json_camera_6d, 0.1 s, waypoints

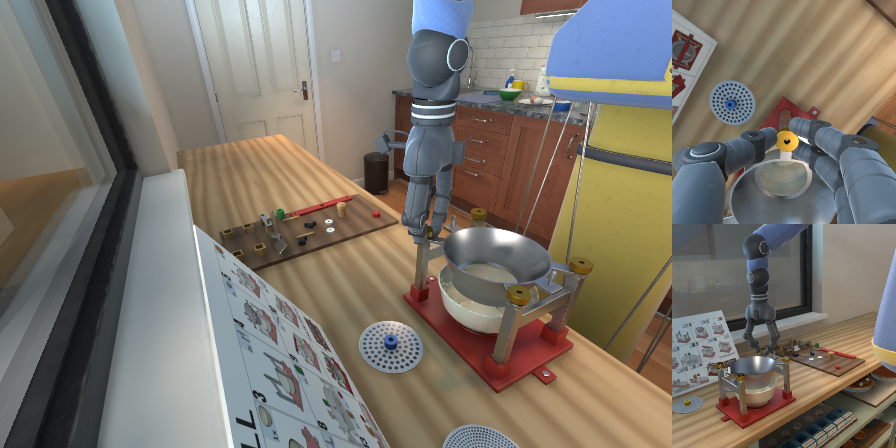R 150 7 548, 7 87 50, 53 -45 72, 13, tips 0 -18 175, 15 15 177, -15 20 178. Base. Camera 455, -6 -87 -49
{"arm": {"position": [0.150, 0.007, 0.548], "rotation": [-0.845, -0.215, 0.489, 0.530, -0.451, 0.718], "gripper": 0.013, "thumb": [0.000, -0.018, 0.175], "index": [0.015, 0.015, 0.177], "middle": [-0.015, 0.020, 0.178]}, "base": [0.000, 0.000, 0.000]}

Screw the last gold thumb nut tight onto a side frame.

{"arm": {"position": [0.152, 0.005, 0.545], "rotation": [-0.850, -0.213, 0.482, 0.523, -0.448, 0.725], "gripper": 0.016, "thumb": [0.000, -0.020, 0.175], "index": [0.015, 0.017, 0.177], "middle": [-0.015, 0.022, 0.178]}, "base": [-0.001, 0.000, 0.000]}
